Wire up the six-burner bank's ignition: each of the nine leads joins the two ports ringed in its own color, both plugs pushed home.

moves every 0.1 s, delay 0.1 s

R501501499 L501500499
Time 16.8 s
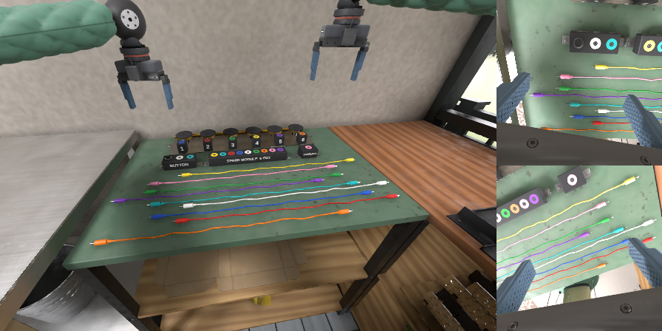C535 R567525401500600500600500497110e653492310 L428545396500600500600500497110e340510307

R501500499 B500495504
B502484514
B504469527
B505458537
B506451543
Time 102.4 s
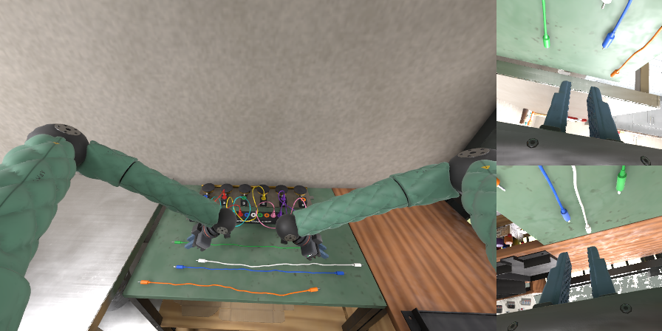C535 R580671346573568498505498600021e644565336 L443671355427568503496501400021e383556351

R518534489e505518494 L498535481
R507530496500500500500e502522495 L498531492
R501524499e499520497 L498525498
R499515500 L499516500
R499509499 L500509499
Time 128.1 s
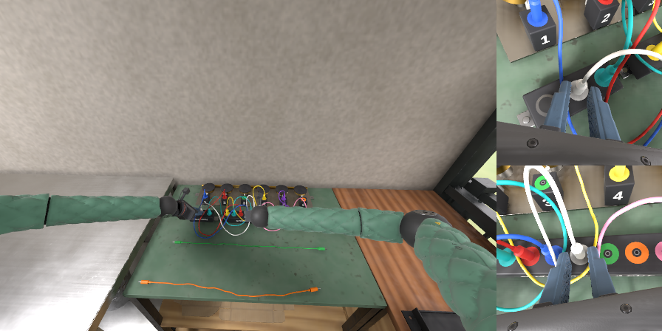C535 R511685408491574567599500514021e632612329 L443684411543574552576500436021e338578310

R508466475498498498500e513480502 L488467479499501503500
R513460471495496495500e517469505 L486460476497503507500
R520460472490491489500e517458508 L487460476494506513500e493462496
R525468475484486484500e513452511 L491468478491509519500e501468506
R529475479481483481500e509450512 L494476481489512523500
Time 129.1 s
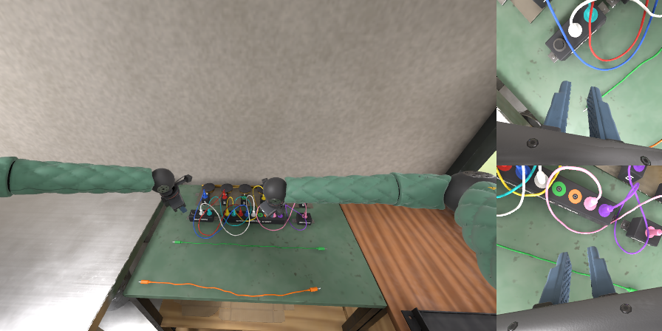C535 R534656385511595531578473556021e646578332 L432657391506597523552517416021e336549311

R537500485481484480500e491479510 L501500485489511525500
R537501486481483480500e491482510 L501501486489512525500e535501538
R537505487481483480500e489485510 L501505486489511524500
R536507487481483479500 L502507486489511525500e540507537
R534510488481483479500 L502509487489511525500e541517535
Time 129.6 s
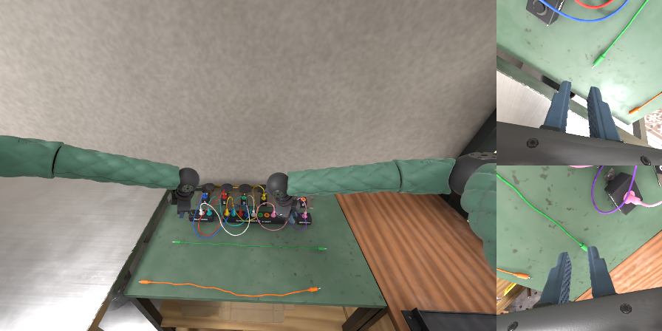C535 R554656377541591505544475586021e644566335 L431657383464593507524516404021e352545329

R533514488482484480500e479490515 L503514487489511524500
R534523488483485481500e476485517 L503524488490511522500
R534535488485486483500e476499515 L503535488492509520500
R527543491490491489500e483516509 L502543490495506513500
R516544494496497496500e487524505 L502543494498502505500
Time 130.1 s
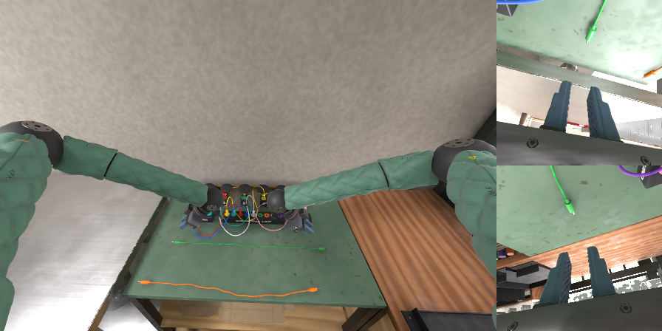C535 R570665371569572496513494599021e635562342 L432666377431573502501503400021e375554347

R507538497 L500538496
R501529498 L499528498
R500520498 L500519498
R500513498 L500512499
R499508499 L500508499
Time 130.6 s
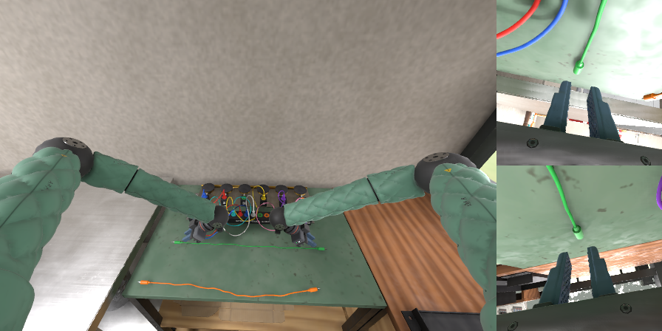C535 R576685369574567495507500600021e631572342 L432685375426567501498500400021e382565350

R500505499 L500505499
L500502500
R500501499
hold
hold
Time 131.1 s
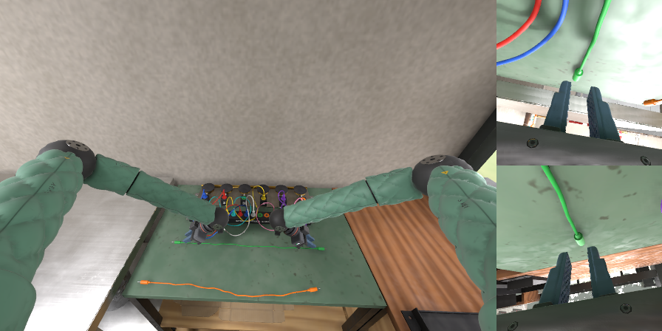C535 R576688369574567495507500600021e631574342 L432688375426567502498500400021e383567350

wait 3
R499501499 L499501499
hold
hold
L500500499
hold
R501500499 L499500499
R504501499 L496501500
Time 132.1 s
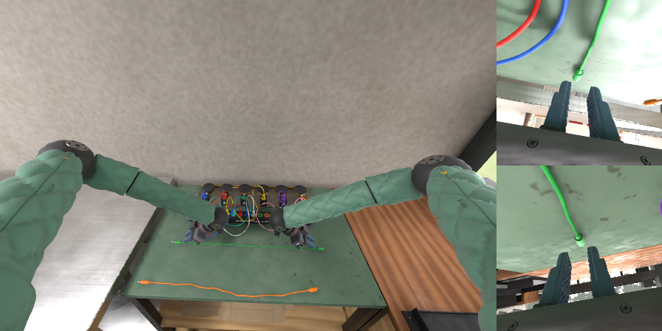C535 R576688369574567495507500600021e631574343 L432688375426567502498500400021e382567350

R509502499500499499500 L491502500
R515505498 L485504500
R518508498500499500500 L481508500500501500500
R518513498 L482513500e489515492
R515515499500499500500e501504499 L486515500e488522490
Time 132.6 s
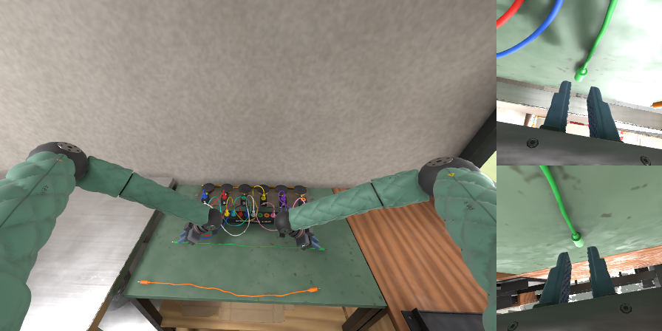C535 R583691369574567496506500600021e634574340 L425691376426567502497500400021e378567348

R510514499 L490514499
R504509499 L495509499
R502506499 L498506499
R501503499 L500503499
hold
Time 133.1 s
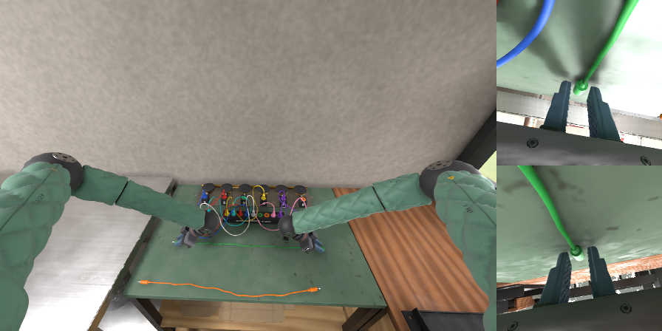C535 R587696369574567496505500600021e635576339 L421696376426567502497500400021e374573344

R500501499
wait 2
R500500499501500500479 L500501499500500500479
hold
R501501499500500500500
hold
